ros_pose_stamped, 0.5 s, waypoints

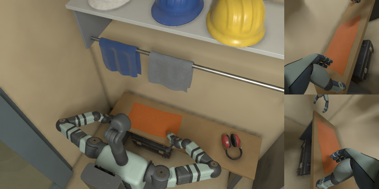R 428 -135 553, 3 4 -100, 70 71 5, 72, tips 13 -4 104, 18 79 105, 4 81 105, -10 83 102. L 423 276 552, 4 -2 -100, -91 41 -5, 68, tips 13 -1 104, 17 -81 105, 4 -83 105, -11 -83 102. Camera -287 -379 2149, 51 31 -80, 43 -90 -8
right_pose: {position: {x: 0.4277, y: -0.1346, z: 0.5526}, orientation: {x: 0.378, y: 0.925, z: 0.024, w: 0.009}}
right_gripper: {position: 0.0716}
right_thumb: {thumb_x: 0.0126, thumb_y: -0.0040, thumb_z: 0.1044}
right_index: {index_x: 0.0176, index_y: 0.0789, index_z: 0.1053}
right_middle: {middle_x: 0.0036, middle_y: 0.0814, middle_z: 0.1049}
right_ring: {ring_x: -0.0104, ring_y: 0.0827, ring_z: 0.1023}
left_pose: {position: {x: 0.4225, y: 0.2760, z: 0.5516}, orientation: {x: -0.542, y: 0.840, z: -0.021, w: 0.012}}
left_gripper: {position: 0.0680}
left_thumb: {thumb_x: 0.0129, thumb_y: -0.0012, thumb_z: 0.1044}
left_index: {index_x: 0.0174, index_y: -0.0812, index_z: 0.1055}
left_middle: {middle_x: 0.0037, middle_y: -0.0825, middle_z: 0.1052}
left_ring: {ring_x: -0.0106, ring_y: -0.0827, ring_z: 0.1025}

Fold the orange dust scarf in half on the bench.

right_pose: {position: {x: 0.4662, y: -0.1357, z: 0.5215}, orientation: {x: 0.379, y: 0.925, z: -0.015, w: -0.007}}
right_gripper: {position: 0.0444}
right_thumb: {thumb_x: 0.0126, thumb_y: 0.0104, thumb_z: 0.1046}
right_index: {index_x: 0.0176, index_y: 0.0661, index_z: 0.1053}
right_middle: {middle_x: 0.0036, middle_y: 0.0671, middle_z: 0.1050}
right_ring: {ring_x: -0.0103, ring_y: 0.0684, ring_z: 0.1023}
left_pose: {position: {x: 0.4521, y: 0.2767, z: 0.5197}, orientation: {x: -0.542, y: 0.840, z: 0.014, w: -0.010}}
left_gripper: {position: 0.0442}
left_thumb: {thumb_x: 0.0129, thumb_y: -0.0113, thumb_z: 0.1044}
left_index: {index_x: 0.0174, index_y: -0.0681, index_z: 0.1053}
left_middle: {middle_x: 0.0038, middle_y: -0.0683, middle_z: 0.1052}
left_ring: {ring_x: -0.0106, ring_y: -0.0683, ring_z: 0.1025}
